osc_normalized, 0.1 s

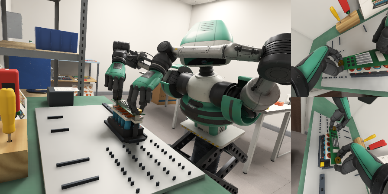R 511 -84 124, 0 0 -100, 51 86 0, 29, tips 15 25 125, 24 68 125, 7 69 125, -10 40 66, -21 39 60. L 508 83 124, -1 1 -100, -95 -33 0, 15, tips 15 -32 124, 24 -63 125, 5 -62 125, -10 -40 64, -21 -39 57. Base. Camera 821 586 313, -54 -81 -24, -84 52 13

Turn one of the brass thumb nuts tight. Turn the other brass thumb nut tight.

[0.000, 0.000, 0.000, 0.000, 0.000, 0.000, 0.40, 0.000, 0.000, 0.000, 0.000, 0.000, 0.000, 0.000, 0.000, 0.000, 0.000, 0.000, 0.000, 0.000, 0.000, 0.000, 0.000, 0.000, 0.000, -0.004, -0.004, -0.106, 0.99, -0.003, 0.015, 0.015, 0.000, -0.005, 0.006, 0.002, -0.004, 0.007, 0.000, 0.000, 0.000, 0.005, -0.007, -0.010, 0.000, 0.000, 0.000]
